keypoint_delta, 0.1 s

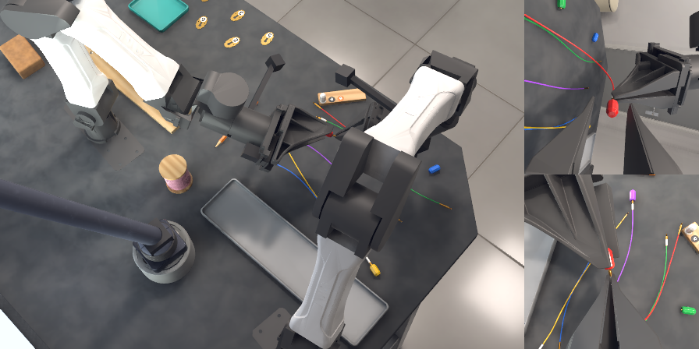R 45 952 551, -56 81 16, 30 2 95, 2. L 13 952 562, 89 36 -28, 28 -92 -28, 36. Camera 1073, -8 89 45, 100 9 0

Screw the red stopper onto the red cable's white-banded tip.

R500500500501500504498500496 L499500499507501521494500477
